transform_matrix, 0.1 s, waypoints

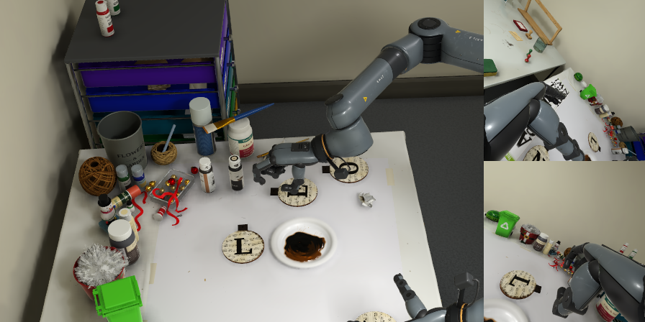R 694 -91 121, 46 10 -88, 89 -14 44, 23, tips 18 19 107, 26 73 109, 6 44 75, -13 40 67. L 494 319 233, 56 -78 -28, -69 -63 36, 96, tips 17 13 122, 29 -106 124, 6 -107 125, -18 -107 121. Camera 602 1113 1351, 9 -72 -69, -100 -5 -8
right matrix: 0.077 0.887 0.456 0.694 0.986 -0.136 0.098 -0.091 0.148 0.442 -0.885 0.121; gripper: 0.023; thumb: 0.018 0.019 0.107; index: 0.026 0.073 0.109; middle: 0.006 0.044 0.075; ring: -0.013 0.040 0.067
left matrix: 0.452 -0.690 0.565 0.494 0.009 -0.630 -0.777 0.319 0.892 0.357 -0.279 0.233; gripper: 0.096; thumb: 0.017 0.013 0.122; index: 0.029 -0.106 0.124; middle: 0.006 -0.107 0.125; ring: -0.018 -0.107 0.121

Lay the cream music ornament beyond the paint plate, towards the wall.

done
